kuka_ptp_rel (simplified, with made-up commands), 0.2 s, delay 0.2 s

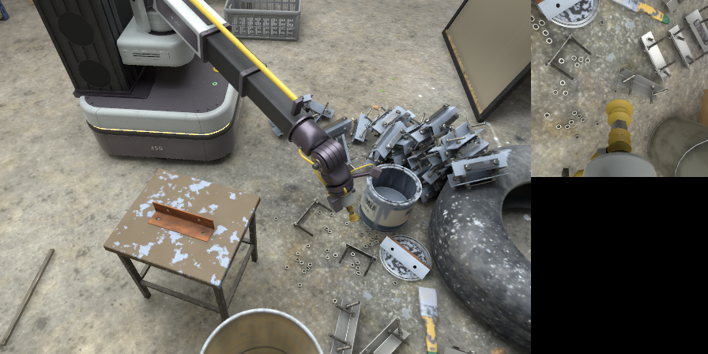R joints 46 80 155 172 9 -50 101, 682 -631 282, 43 -29 -85, 37 -81 46, 40. Torso joints 85. Camera 516 -1194 1091, -7 64 -76, 100 10 -1

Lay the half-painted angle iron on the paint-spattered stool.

PTP_REL {A1 0.18, A2 -1.72, A3 28.1, A4 28.0, A5 9.52, A6 -7.23, A7 -3.01}
